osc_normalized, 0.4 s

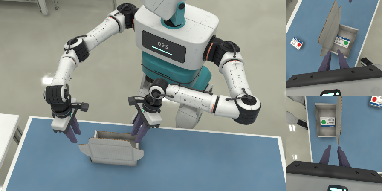R 610 -130 192, -1 9 -100, 96 29 2, 29. L 476 69 166, 36 -17 -92, -57 -82 -7, 28. Base. Camera 994 422 1270, -51 -32 -80, -52 86 -1

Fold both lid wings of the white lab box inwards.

[0.063, 0.095, -0.003, -0.074, -0.005, 0.182, 0.55, 0.077, 0.231, 0.126, 0.089, 0.128, -0.418, 0.57, 0.000, 0.000, 0.000]
